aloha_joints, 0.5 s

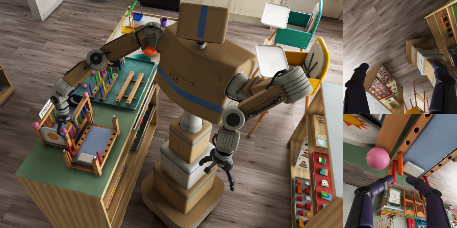R joints 78 25 -123 28 -42 41 -37, 539 -370 180, 17 30 -94, -86 50 0, 24, tips 0 -21 146, 0 20 146. L joints -18 146 15 120 -48 37 -118, 325 374 455, 0 0 -100, 0 -100 0, 126, tips 0 75 146, 0 -74 147. Torso joints 698. Base. Camera 861 604 1439, -49 -43 -76, -69 72 4
[-0.314, 2.550, 0.266, 2.097, -0.836, 0.645, -2.055, 1.00, 0.000, 0.075, 0.146, 0.000, -0.074, 0.147, 1.362, 0.445, -2.153, 0.481, -0.728, 0.711, -0.643, 0.19, 0.000, -0.021, 0.146, 0.000, 0.020, 0.146, 0.698, 0.000, 0.000, 0.000]

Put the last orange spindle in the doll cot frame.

[-0.315, 2.551, 0.266, 2.096, -0.836, 0.646, -2.055, 1.00, 0.000, 0.075, 0.146, 0.000, -0.074, 0.147, 1.609, 0.605, -2.015, 0.803, -1.004, 0.555, -0.693, 0.20, 0.000, -0.021, 0.146, 0.000, 0.020, 0.146, 0.697, 0.000, 0.000, 0.000]
